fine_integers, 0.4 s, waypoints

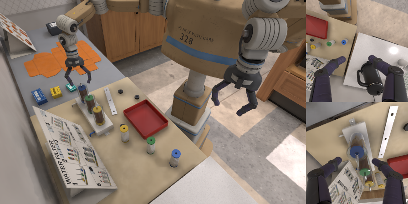R 414 -518 181, 15 21 -97, -78 63 1, 72, tips 0 -45 146, 0 44 147. L 406 237 463, 0 0 -100, -1 100 0, 54, tips 0 35 146, 0 -35 147. Base. Camera 871 255 888, -58 -37 -72, -56 82 4
41370,-51771,18053,-12487,26247,1765,7192,0,-4476,14621,0,4376,14675,40581,23658,46255,85,-31385,-51,5361,0,3526,14559,0,-3495,14651,0,0,0

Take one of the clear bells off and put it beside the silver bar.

41370,-51771,12853,-12408,26185,1585,5232,0,-3268,14622,0,3180,14675,40557,23723,46236,85,-31377,-37,5320,0,3546,14562,0,-3576,14656,0,-2,-1
